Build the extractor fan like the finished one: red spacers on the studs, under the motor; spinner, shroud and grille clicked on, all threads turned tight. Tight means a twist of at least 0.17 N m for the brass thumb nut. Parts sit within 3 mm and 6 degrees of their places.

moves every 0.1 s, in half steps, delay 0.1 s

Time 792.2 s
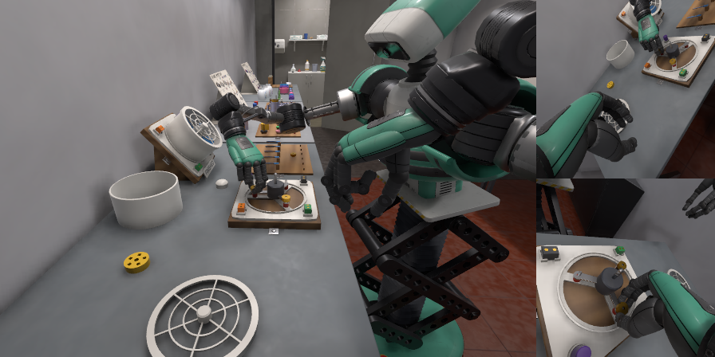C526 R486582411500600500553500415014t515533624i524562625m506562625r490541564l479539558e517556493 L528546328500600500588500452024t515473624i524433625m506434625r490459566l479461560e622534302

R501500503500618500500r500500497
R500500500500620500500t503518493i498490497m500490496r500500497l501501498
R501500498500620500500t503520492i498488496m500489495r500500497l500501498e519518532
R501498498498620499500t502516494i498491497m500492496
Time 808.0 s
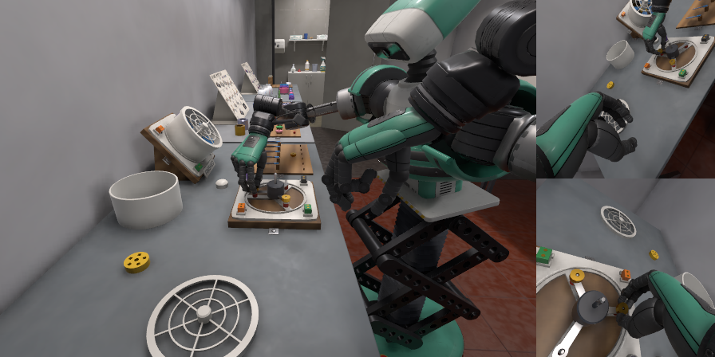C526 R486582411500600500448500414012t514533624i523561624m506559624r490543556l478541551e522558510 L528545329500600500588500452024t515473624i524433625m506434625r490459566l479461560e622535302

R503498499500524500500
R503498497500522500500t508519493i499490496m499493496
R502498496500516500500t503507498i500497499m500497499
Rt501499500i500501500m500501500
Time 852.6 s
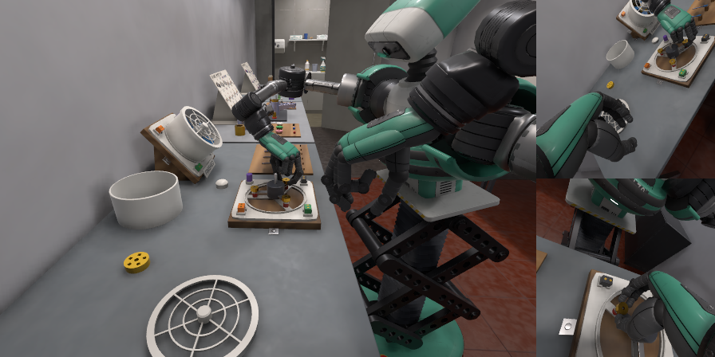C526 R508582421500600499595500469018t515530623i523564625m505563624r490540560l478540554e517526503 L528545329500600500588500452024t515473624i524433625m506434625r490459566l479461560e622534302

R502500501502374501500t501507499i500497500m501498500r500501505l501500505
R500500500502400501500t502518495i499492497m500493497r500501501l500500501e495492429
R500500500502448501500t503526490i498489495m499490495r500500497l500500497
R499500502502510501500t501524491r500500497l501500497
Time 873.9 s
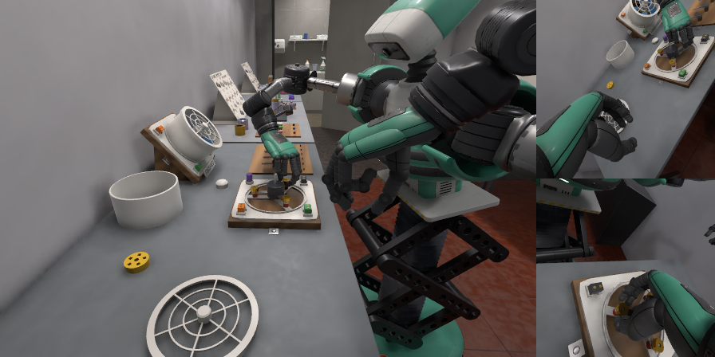C526 R508582422500600499563499423026t515526624i524567625m507567625r491540566l479539562e522525515 L528545329500600500588500452024t515473624i524433625m506434625r490459566l479461560e622535302

R499504497503458499500e482502460
R499504497503418499500l499500501
R502502496503396499500e464508408
R501502498502394501500t500503500i500498500m499497500l500500497
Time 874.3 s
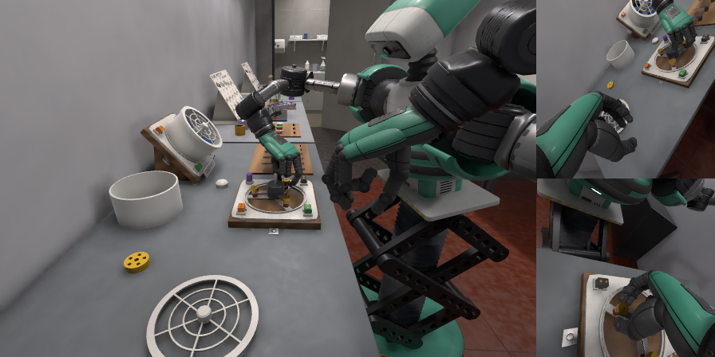C526 R508583421500600499587499450026t515526624i524567625m507567625r491540566l479539563e518526508 L528545329500600500588500452024t515473624i524433625m506434625r490459566l479461560e622534302

R502498501502394501500t500504499i500499500m499498499e479500409
R501498503502402501500t501515496i499494498m499493497r500500497
R502498501502436501500t500503500i500497500m500496500r499500500
R500500500502472501500t500496501i500497501
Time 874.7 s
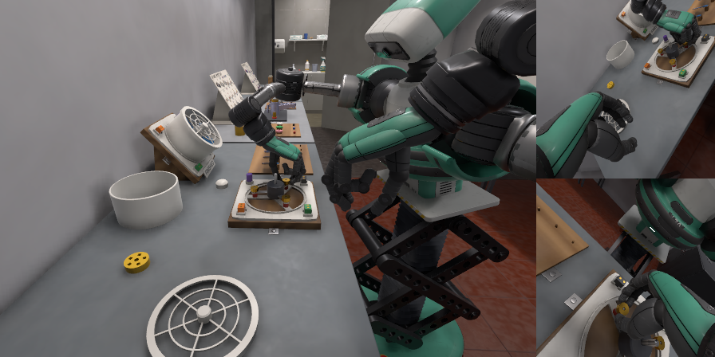C526 R508582422500600500598500518016t515532623i523563624m506563624r491540565l479539560e514526491 L528545329500600500588500452024t515473624i524433625m506434625r490459566l479461560e622534302

Rm501503501r500500501
R500500500500500500500i500496500
R500500500t501514497i499495498m500493498r500500499l500500498
Rt503529489i498488495m499485494r500500497l501500497
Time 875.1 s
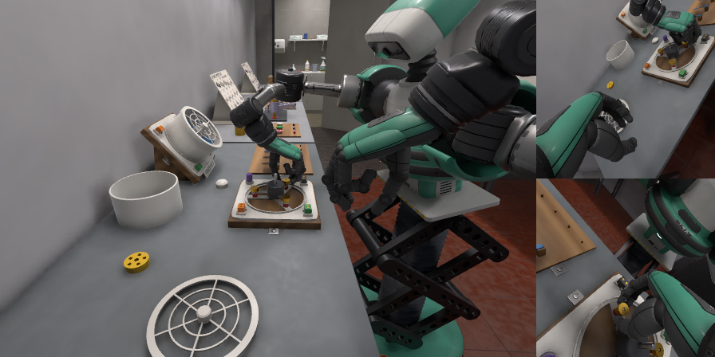C526 R508582422500600500597500523020t515528624i524561626m507565625r490540566l479539560e513527488 L528545329500600500588500452024t515473624i524433625m506434625r490459566l479461560e622534302

Rt505539481i497482492m499480491
R500500500500502500500t503530487i498486494m499485493r500500497l501501497
R502498501500510500500t502525490i498488495m499487494r500500497
R502498501500522500500l500500498e502496516
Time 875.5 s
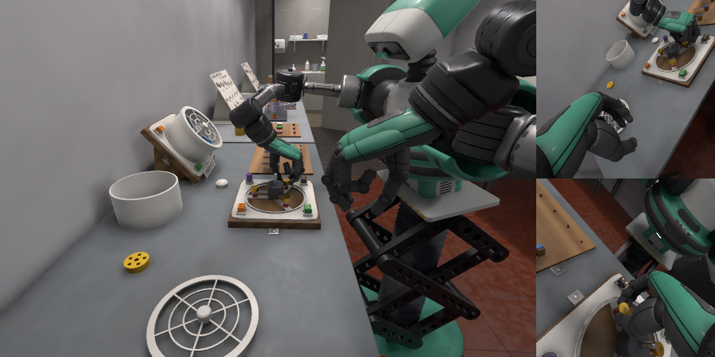C526 R508583422500600500598500522012t516533623i523560624m507561625r490540562l479540556e513527488 L528545329500600500588500452024t515473624i524433625m506434625r490459566l479461560e622534302

R500500500500526500500t502524490i498489496r500500497l500500498
R500500500500528500500t502523491i499490497m499488495l500500498
R500500500500528500500t503522492i499491497r500501497l500501498
R500498500500528500500t504521492l500501498
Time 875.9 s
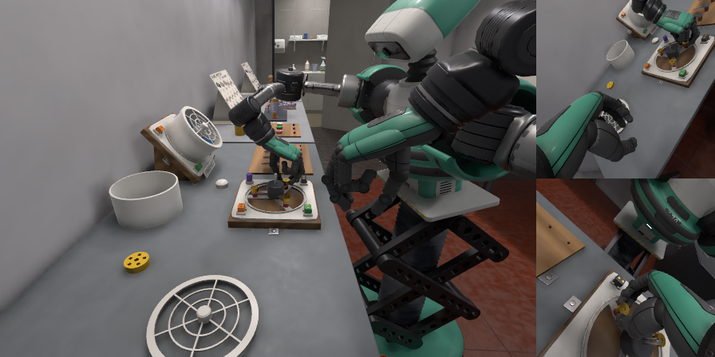C526 R508583422500600500600500503012t514533623i524559625m507561625r490540559l479540554e514527492 L528545329500600500588500452024t515473624i524433625m506434625r490459566l479461560e622534302

R501500498500528500500t505520493i498492497m499489495l500501498e504496521
R501500498500528500500t506522491i498491496m498488494r500501499
R501498498500528500500t507524491i497490496m498486494l500501499
R501498498498528499500t508526489i497489496m499485493r499501499
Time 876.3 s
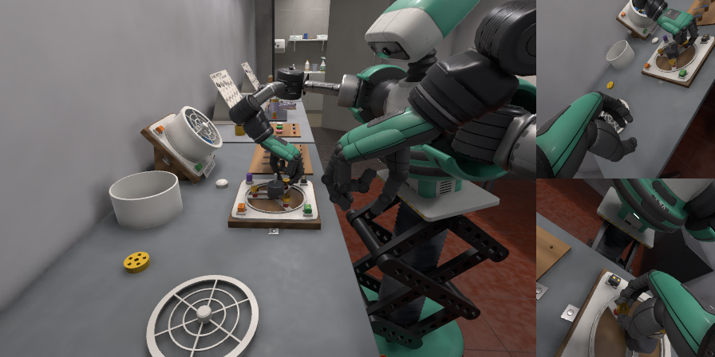C526 R508583422500600501599500484011t512534623i524559624m506561624r490541557l478541552e515526496 L528545329500600500588500452024t515473624i524433625m506434625r490459566l479461560e622534302

R501498498498530499500t509529487i497488495m500485493r499501499
R502498496500530500500t510529487e507494525
R502498496500528500500r500501499
R502498496500528500500t511528488
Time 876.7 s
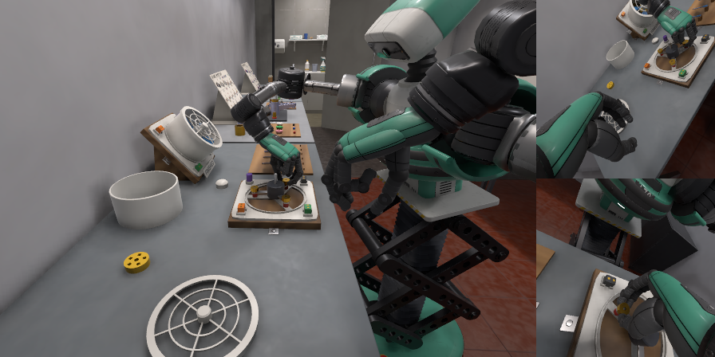C526 R508583422500600500593500464011t511534623i524558624m506561625r490542556l478542551e516526501 L528545329500600500588500452024t515473624i524433625m506434625r490459566l479461560e622534302

R500498496500530500500t512527489i497489496
R499498497500530500500t512526489i497490496m499486493
R499498497498528499500t512524490i497491496m499487494r500501500
R499498497498526499500t512523491e510494523
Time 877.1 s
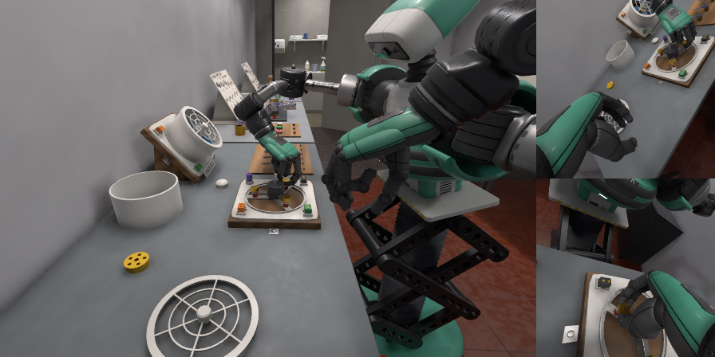C526 R508583422501600500584500446011t511534623i524559624m507561625r490543556l478542551e518526506 L528545329500600500588500452024t515473624i524433625m506434625r490459566l479461560e622534302

R500498496499518502500m499488494
R500498496t513523491
Rm499487494
R500498496500502500500t513524490
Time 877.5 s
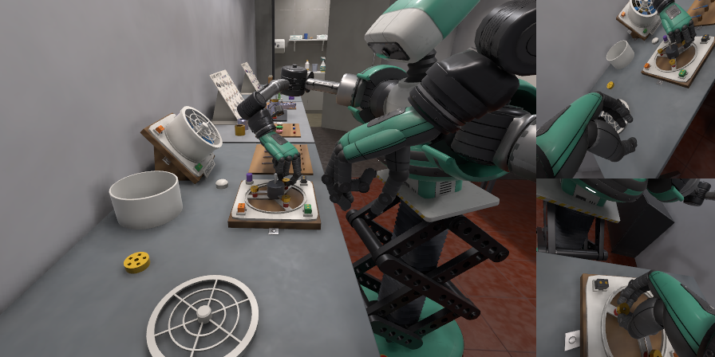C526 R508583422500600500579500438012t512533623i524559624m506561624r490543556l478542551e519525509 L528545329500600500588500452024t515473624i524433625m506434625r490459566l479461560e622535302

hold
R499498497500504500500t513526489i497489496m499486494
R499498497500510500500t513527488m500486493
R499498497500520500500m500486493
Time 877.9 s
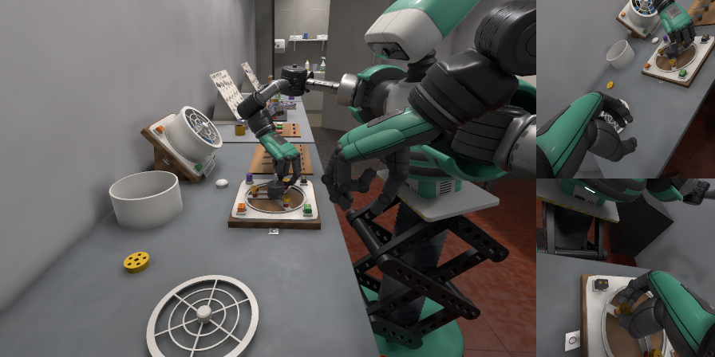C526 R508583422501600500578500437012t513533623i524559624m505560625r490543556l478542551e519525509 L528545329500600500588500452024t515473624i524433625m506434625r490459566l479461560e622535302

R499498497500524500500
R499498497500526500500
R499498497499526502500t513526489
R499498497499526502500e511490520
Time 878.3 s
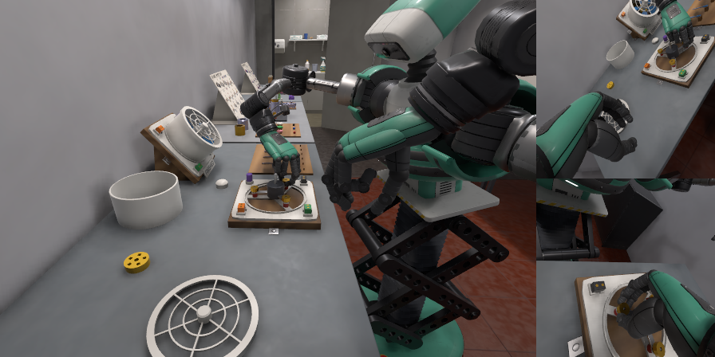C526 R508583422501600500567500426012t513533623i524559624m506561625r490543556l478542551e520525513 L528545329500600500588500452024t515473624i524433625m506434625r490459566l479461560e622535302

R499498497500526500500
R499498497498526499500t510520493i498491497m499489495
Rt504507498i499497499m500496498
R500500500500508500500t501500500i500500499m500501500
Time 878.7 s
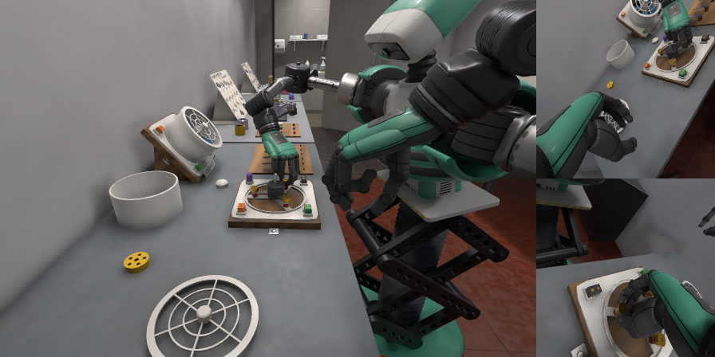C526 R508583422501600499554499416013t513532624i524560625m506560624r490543556l478542551e523524516 L528545329500600500588500452024t515473624i524433625m506434625r490459566l479461560e622535302

R500500500t501499500i500501500m500502501
Rt501499500i500501500m500502500
Rt501498500i500502500m500503500
Rt501497500i500504500m500504500
Rt501496500
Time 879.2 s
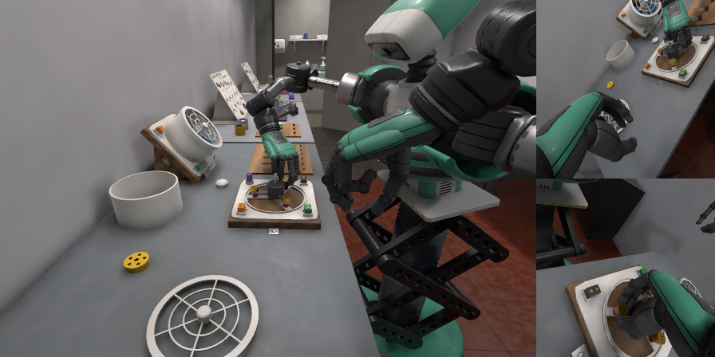C526 R508583421501600500552499415018t512530624i524562625m506563625r490543556l478542551e523524517 L528545329500600500588500452024t515473624i524433625m506434625r490459566l479461560e622535302

Ri500502500r500499502l500499501
Rt501499500i500501500m500501500r500500504l501498505
Rm500501500r500499504l500499503
Ri500501500l501498503
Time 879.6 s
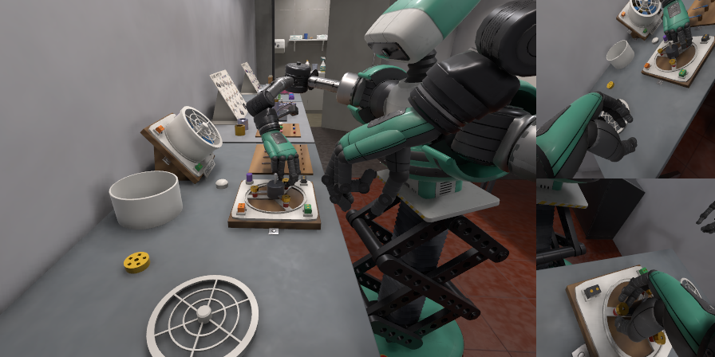C526 R508583422501600500552499415025t513526624i524566625m506566625r490543558l478541553e523524517 L528545329500600500588500452024t515473624i524433625m506434625r490459566l479461560e622535302

Rt501500501i500501501r500497504l501498503
Rr500498504
Rr500499504l500500502
Rl500500501
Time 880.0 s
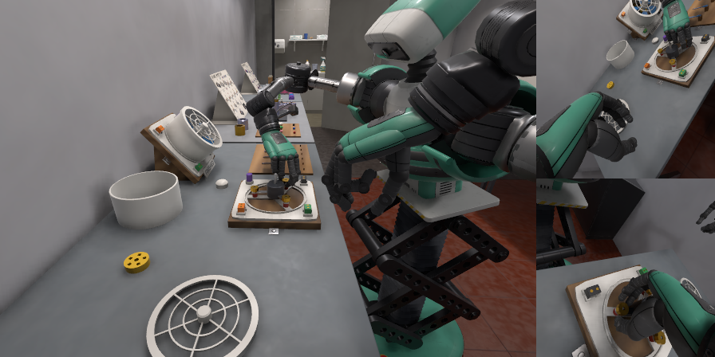C526 R508583422501600500552499415026t514526624i524567626m506567625r490540563l479538557e523524517 L528545329500600500588500452024t515473624i524433625m506434625r490459566l479461560e622535302

Rr500500502l500500501
Rl500500501
hold
R500498500500494500500l500501501
R501500498500460500500e484502470
R501500498501422503500l501501501
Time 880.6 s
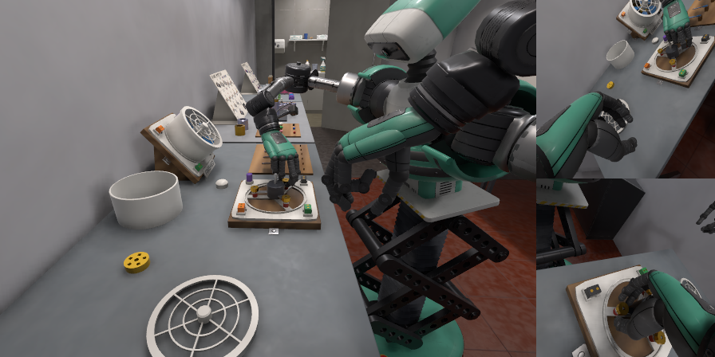C526 R508582422501600500553499415026t515526625i524567626m506567625r490540566l478538559e523524517 L528545329500600500588500452024t515473624i524433625m506434625r490459566l479461560e622535302

R502502496502400501500
R502502496502396501500e464512408
R501500498500396500500
R500500500500396500500t500503500i500497500m500498501e481496410
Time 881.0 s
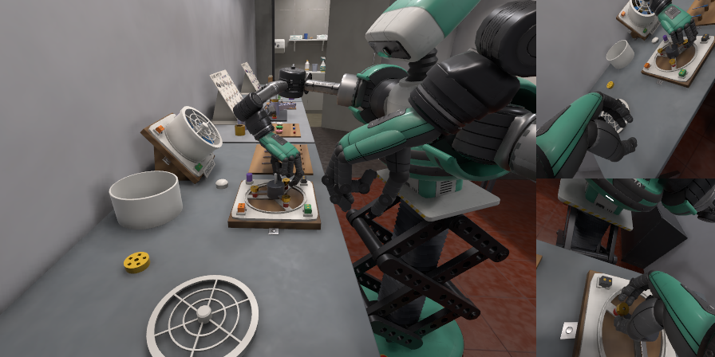C526 R508583421500600500593500462026t515526625i524567626m506567625r490540566l479539560e516526503 L528546329500600500588500452024t515473624i524433625m506434625r490459566l479461560e622534302

R502500501502396501500t501505499i500497499m500499500
R500498500502402501500t501515496i499492498m500494498r500500498l500500498
R501500498502436501500t500504500i500495500m500495500r499500500l500499500
Rt500498501r500500501
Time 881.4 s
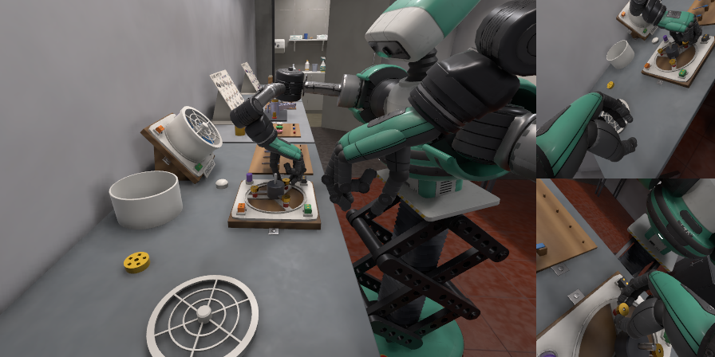C526 R508583422500600500595500533018t515531624i524563625m506565625r490540566l479539559e513527486 L528545329500600500588500452024t515473624i524433625m506434625r490459566l479461560e622534302

R502498501t499506498i499498499m500498499r500500501
Rt501523491i498491496m500492495r500501498l500501498
Rt502527489i498490496m500491495r500500497l501500497
Rt502528488i498489496m499490495r500500497l501500497
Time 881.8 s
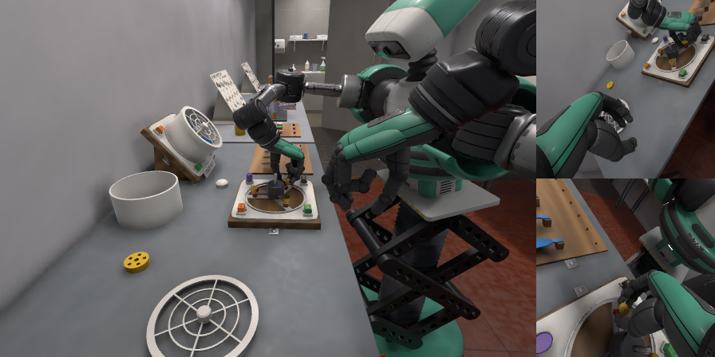C526 R508582422500600500590500543014t516532624i523560625m506562624r490540566l479539559e513527484 L528545329500600500588500452024t515473624i524433625m506434625r490459566l479461560e622534302

Rt502531486i498487495m499487494r500500497l501500497
Rt503534483i498484493m499485493r500500497
R503498499500510500500t503535482i498483493m499484492r500500497l500500498e500494504
R503498499500522500500t503537481i497482493m499482492r500500497l500500498e501494513
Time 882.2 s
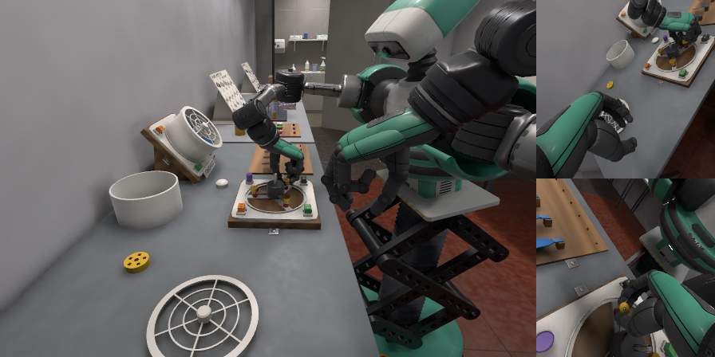C526 R508583422500600501590500543012t517534623i523560624m506562624r490540562l479539555e513527484 L528545329500600500588500452024t515473624i524433625m506434625r490459566l479461560e622534302

R502498501498528499500l500500498
R504498502498528499500t503535483i496483493m501485493r500501497l500501498
R504498502500528500500t503532485i497484494m501487494
R503498499500528500500t503529488i497487495m501488495l500501499
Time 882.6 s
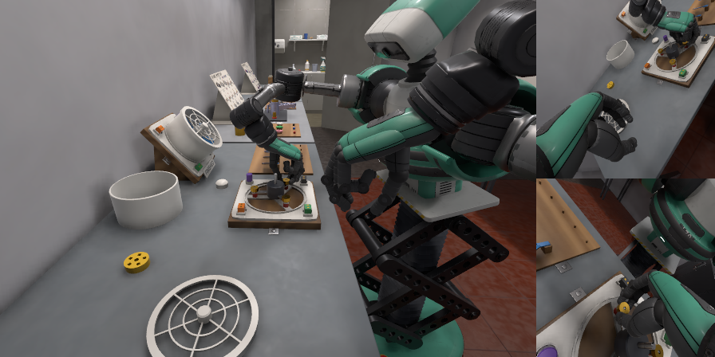C526 R508583422500600500596500527011t515534623i524559625m505560624r490540558l479540553e513526487 L528545329500600500588500452024t515473624i524433625m506434625r490459566l479461560e622534302

R503500499500530500500t504526489i497489496m500489495r500501499l500501499
R503500499500530500500t504522492i497491497m500491496e503498523
R503500499500528500500t505519493i498493497m500492496r499501499l500501499
R502500496498528499500t506518494i499494498m500492497r499501499
